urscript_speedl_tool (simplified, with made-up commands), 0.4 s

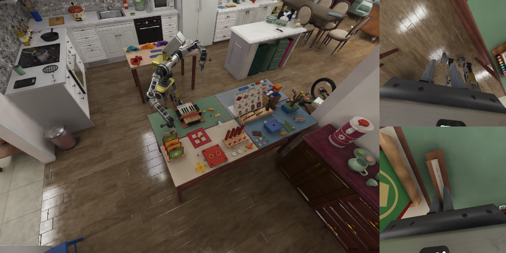R -155 1348 925, 0 100 0, -42 0 91, 5. L 183 1126 1723, 1 100 1, -43 1 -90, 34. Base. Camera 1407, 2 80 60, 100 -3 0

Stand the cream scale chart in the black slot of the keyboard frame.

right: speedl(in_tool([0.000, 0.000, -0.038, 0.00, 0.00, 0.00]), a=5)
right: rq_move(255)
left: speedl(in_tool([0.000, 0.000, 0.000, 0.00, 0.00, 0.00]), a=5)
left: rq_move(176)
set_base([0.000, 0.000, 0.000])
